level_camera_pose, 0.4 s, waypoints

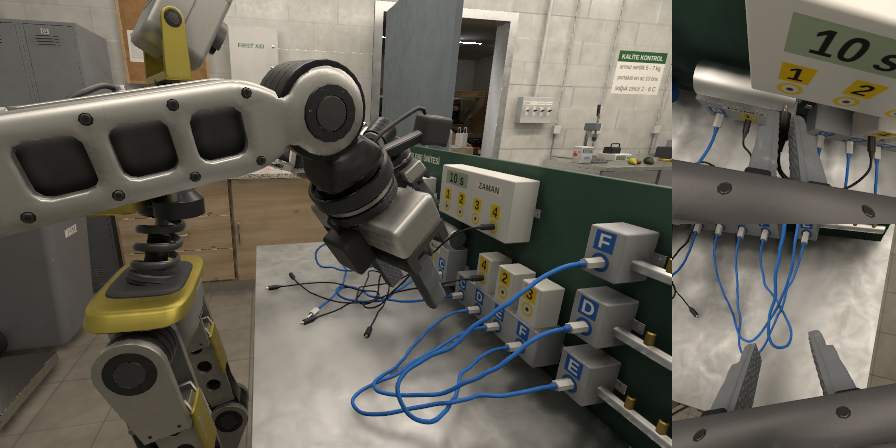R 80 160 325, 47 81 35, 60 0 -80, 45. L 234 182 823, 66 74 14, 21 0 -98, 11. Base. Camera 445, 0 29 96, 100 -1 0
R520540331547581535560500420045 L559546456566574514521500402011 B500500500

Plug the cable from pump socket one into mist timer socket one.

L559546456566574514521500402000
